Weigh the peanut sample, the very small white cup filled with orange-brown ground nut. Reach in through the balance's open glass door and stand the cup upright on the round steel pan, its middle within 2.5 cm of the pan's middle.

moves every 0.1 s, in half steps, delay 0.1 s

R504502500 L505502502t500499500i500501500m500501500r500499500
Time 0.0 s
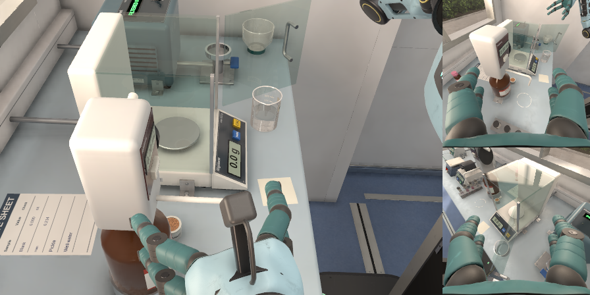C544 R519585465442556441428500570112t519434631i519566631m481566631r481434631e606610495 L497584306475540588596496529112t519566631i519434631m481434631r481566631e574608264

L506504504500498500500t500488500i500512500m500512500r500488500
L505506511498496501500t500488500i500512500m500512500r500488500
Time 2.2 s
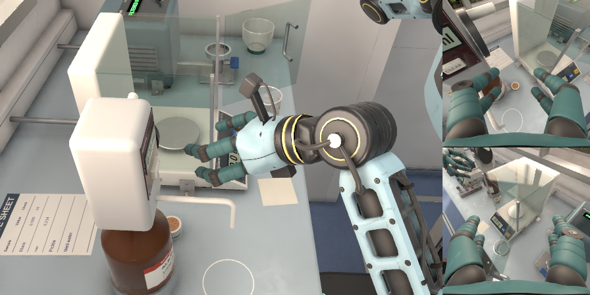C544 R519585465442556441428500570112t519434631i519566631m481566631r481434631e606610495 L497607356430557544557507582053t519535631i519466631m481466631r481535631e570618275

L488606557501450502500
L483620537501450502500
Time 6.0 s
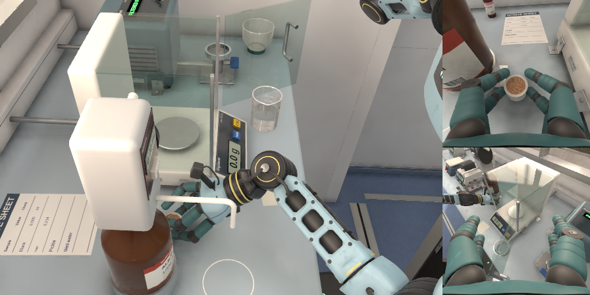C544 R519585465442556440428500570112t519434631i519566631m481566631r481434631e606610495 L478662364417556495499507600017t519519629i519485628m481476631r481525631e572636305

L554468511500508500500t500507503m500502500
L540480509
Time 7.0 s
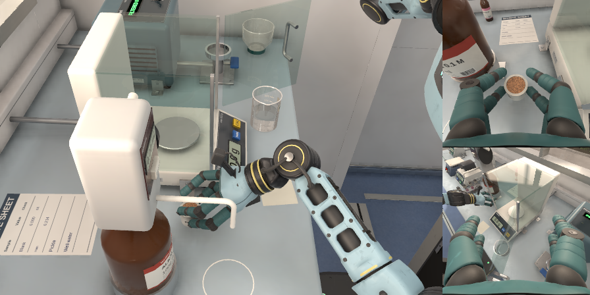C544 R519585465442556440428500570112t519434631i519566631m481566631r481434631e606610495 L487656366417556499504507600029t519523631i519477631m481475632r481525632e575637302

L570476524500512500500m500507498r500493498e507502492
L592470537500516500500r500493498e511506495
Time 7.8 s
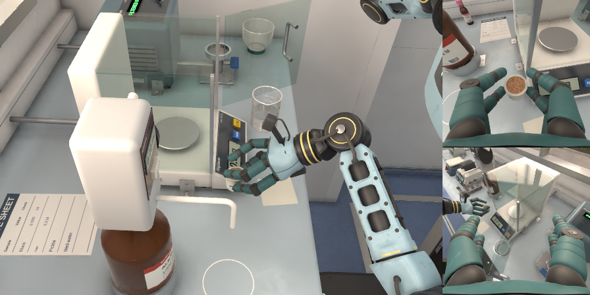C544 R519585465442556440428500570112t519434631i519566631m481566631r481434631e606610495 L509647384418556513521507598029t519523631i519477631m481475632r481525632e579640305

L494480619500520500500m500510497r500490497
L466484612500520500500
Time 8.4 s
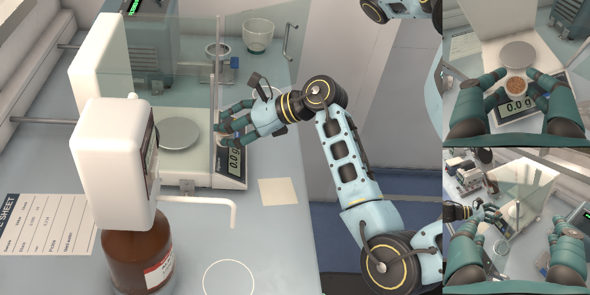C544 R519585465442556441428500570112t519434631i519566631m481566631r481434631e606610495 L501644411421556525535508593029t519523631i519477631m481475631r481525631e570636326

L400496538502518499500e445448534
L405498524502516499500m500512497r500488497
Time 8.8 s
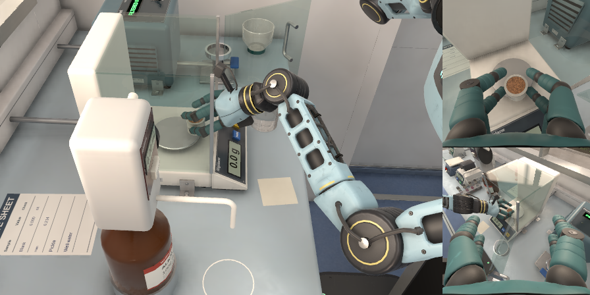C544 R519585465442556441428500570112t519434631i519566631m481566631r481434631e606610495 L485643418424556532543508590029t519523631i519477631m481475631r481525631e563629331

L443516501r500487497
L465522497m500513497
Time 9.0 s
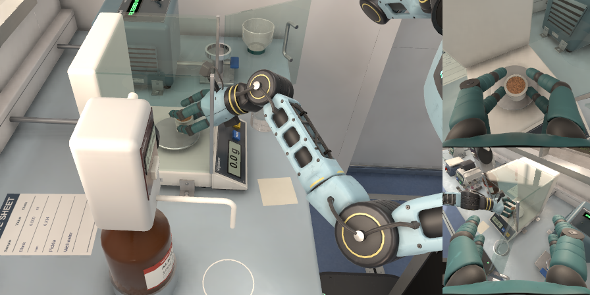C544 R519585465442556441428500570112t519434631i519566631m481566631r481434631e606610495 L479644419425556535547508588029t519523631i519477631m481476631r481525631e560626333

L485522496
L497516495500502500500r500486496
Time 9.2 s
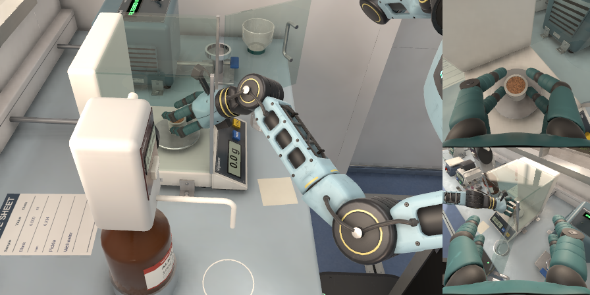C544 R519585465442556441428500570112t519434631i519566631m481566631r481434631e606610495 L476646419425556536548507588029t519523631i519477631m481476631r481525631e559625333

hold
Lm500514497
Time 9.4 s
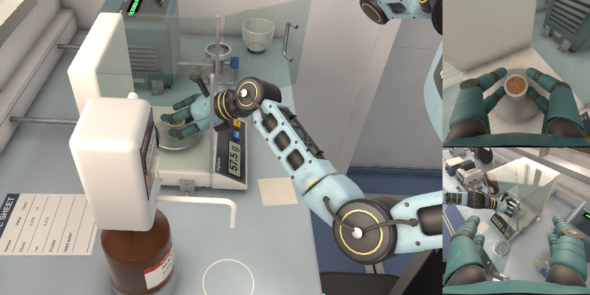C544 R519585465442556440428500570112t519434631i519566631m481566631r481434631e606610495 L476647419426556536548507587029t519523631i519477631m481476631r481525631e559625333

hold
Lr500485496
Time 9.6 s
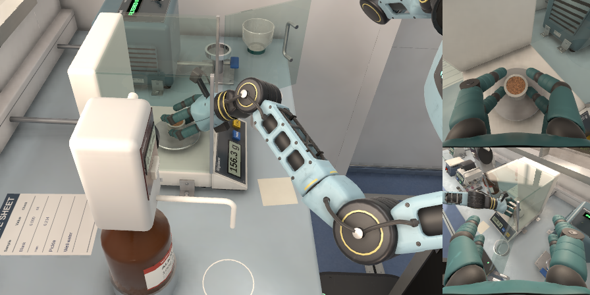C544 R519585465442556440428500570112t519434631i519566631m481566631r481434631e606610495 L476647419426556536548507587029t519523631i519477631m481476631r481525631e559625333

Lm500514496
hold
Lt500512500i500488500m500502498r500497498
Lt500513500i500487500m500499498r500500498
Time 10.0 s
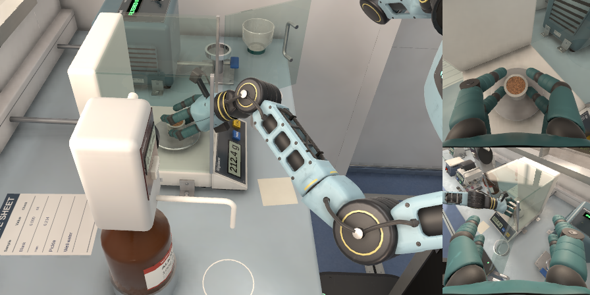C544 R519585465442556440428500570112t519434631i519566631m481566631r481434631e606610495 L476647419426556536548507587029t519523631i519477631m481476632r481525631e559625333

Li500489500m500497498r500502498
Lm500496499r500504499
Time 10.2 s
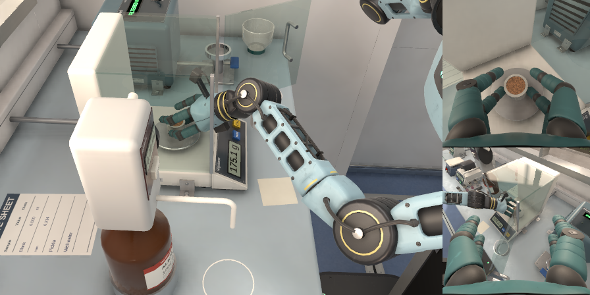C544 R519585465442556440428500570112t519434631i519566631m481566631r481434631e606610495 L476647419426556536548507587046t519532631i519470631m481474631r481526631e559625333

Lm500494500r500505500
Lm500493501r500508501
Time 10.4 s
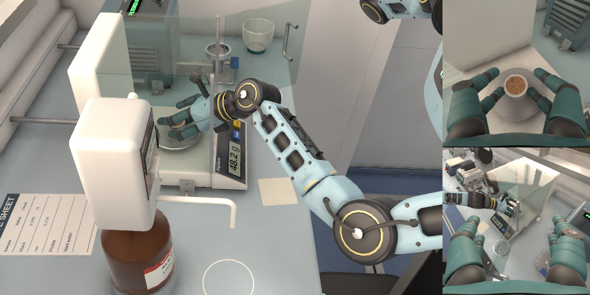C544 R519585465442556440428500570112t519434631i519566631m481566631r481434631e606610495 L476647419426556536548507587054t519535631i519465631m481472630r481527630e559625333

Lm500493501r500507501
hold
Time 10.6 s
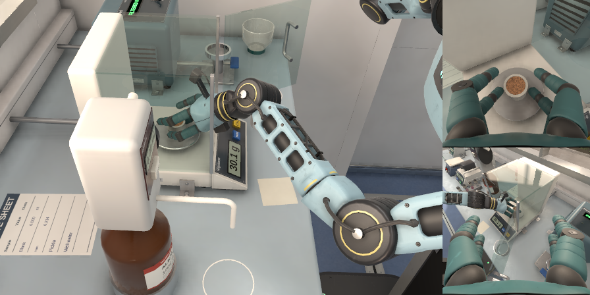C544 R519585465442556440428500570112t519434631i519566631m481566631r481434631e606610495 L476647419426556536548507587055t519536631i519465631m481469630r481531630e559625333

hold
hold
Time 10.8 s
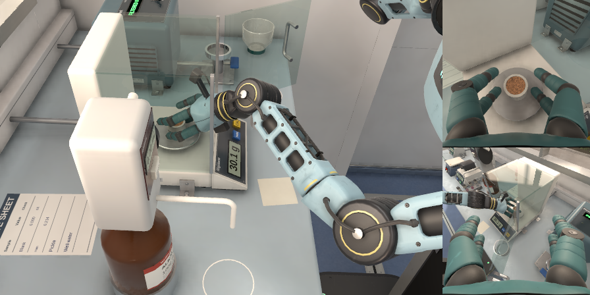C544 R519585465442556440428500570112t519434631i519566631m481566631r481434631e606610495 L476647419426556536548507587055t519536631i519465631m481465631r481535631e559625333

L511498495
L522496489
L543494483e503508483
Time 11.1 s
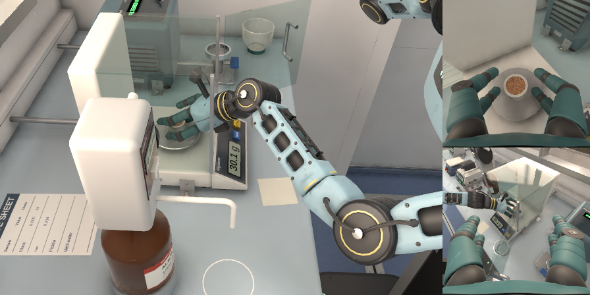C544 R519585465442556440428500570112t519434631i519566631m481566631r481434631e606610495 L476647419426556536548507587055t519536631i519464631m481464631r481535631e559625333

L565490479e512518474
L582488477501498502500e517524471
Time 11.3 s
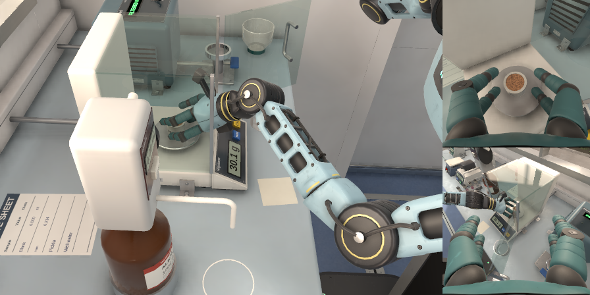C544 R519585465442556440428500570112t519434631i519566631m481566631r481434631e606610495 L478647418426556537548507587055t519536631i519464631m481464631r481535631e560626332

L593486481
L598484483
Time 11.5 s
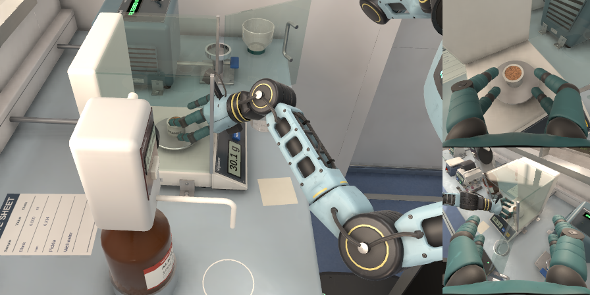C544 R519585465442556440428500570112t519434631i519566631m481566631r481434631e606610495 L484646416426556537548507587055t519536631i519464631m481464631r481535631e562629328

L604484485
L607484481e528522480
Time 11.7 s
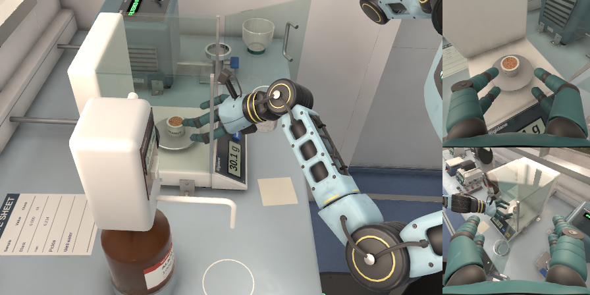C544 R519585465442556440428500570112t519434631i519566631m481566631r481434631e606610495 L492644415425556536548507587055t519536631i519464631m481464631r481535631e565632326

L607484478e527520478
L599484476e522516478
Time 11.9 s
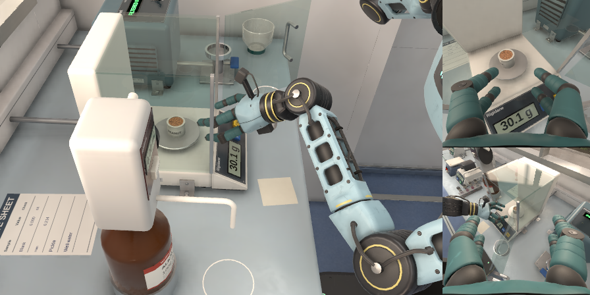C544 R519585465442556440428500570112t519434631i519566631m481566631r481434631e606610495 L500643414425555536548507588055t519536631i519464631m481464631r481535631e568634324

L588486475
L565490477
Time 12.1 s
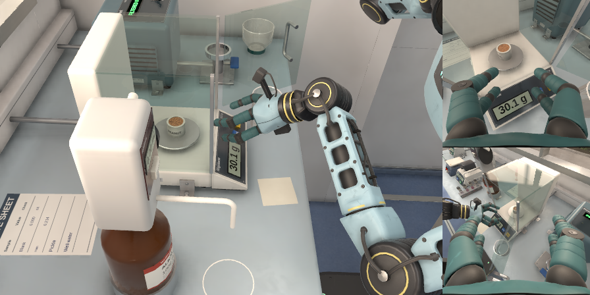C544 R519585465442556440428500570112t519434631i519566631m481566631r481434631e606610495 L508641412425555537548507588055t519536631i519464631m481464631r481535631e570636322

L539496485
hold
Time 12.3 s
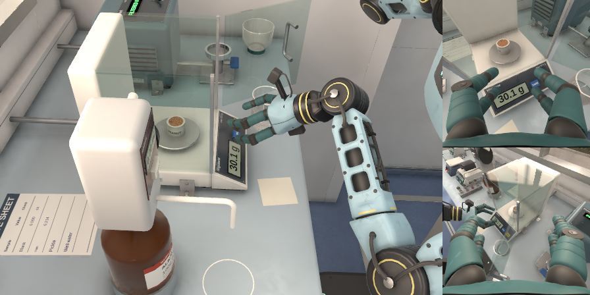C544 R519585465442556440428500570112t519434631i519566631m481566631r481434631e606610495 L514640410425555536548507588055t519536631i519464631m481464631r481535631e572637320

hold
L505502497500502500500
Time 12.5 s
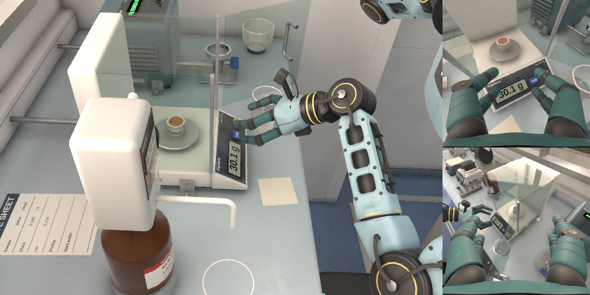C544 R519585465442556440428500570112t519434631i519566631m481566631r481434631e606610495 L516640409425556536548507588055t519536631i519464631m481464631r481535631e573638319

hold
hold
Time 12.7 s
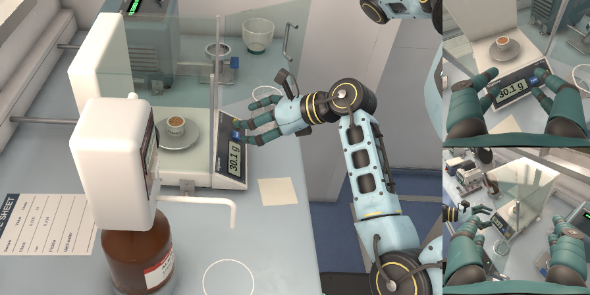C544 R519585465442556440428500570112t519434631i519566631m481566631r481434631e606610495 L516640409425556537548507587055t519536631i519464631m481464631r481535631e573638319

hold
hold
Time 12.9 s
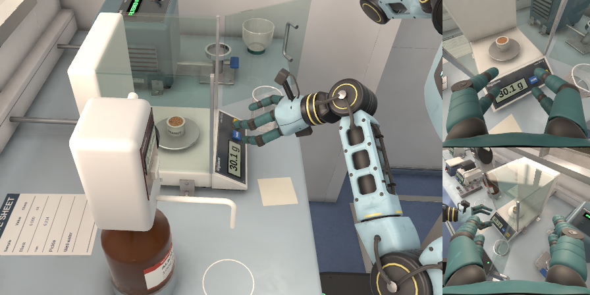C544 R519585465442556440428500570112t519434631i519566631m481566631r481434631e606610495 L516640409426556537548507587055t519536631i519464631m481464631r481535631e573638319

hold
hold
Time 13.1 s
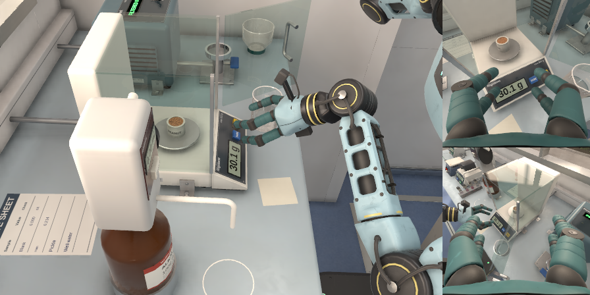C544 R519585465442556440428500570112t519434631i519566631m481566631r481434631e606610495 L516640409426556537549507587055t519536631i519464631m481464631r481535631e573638319

hold
hold
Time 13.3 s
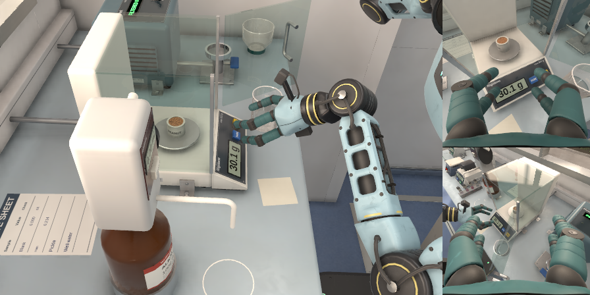C544 R519585465442556440428500570112t519434631i519566631m481566631r481434631e606610495 L516640409426556537549507587055t519536631i519464631m481464631r481535631e573638319

hold
hold
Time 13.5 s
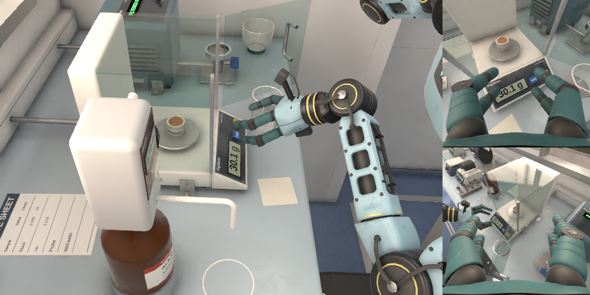C544 R519585465442556440428500570112t519434631i519566631m481566631r481434631e606610495 L516640409426556537549507587055t519536631i519464631m481464631r481535631e573638319

done
